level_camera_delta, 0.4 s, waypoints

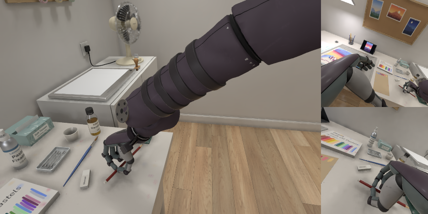R -155 432 383, -17 98 -12, -85 -9 52, 0, tips 17 32 121, 17 49 123, 7 35 70, -9 34 61, -22 34 55. L 3 135 4, -20 60 77, 96 -4 28, 114, tips 15 24 137, 21 -109 141, 4 -109 141, -13 -110 136, -28 -111 118. Camera 1194, -3 50 87, 100 6 0

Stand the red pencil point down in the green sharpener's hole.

R500472500501500501500t500502499i500498499m500501500r500500500l500500501 L501500500
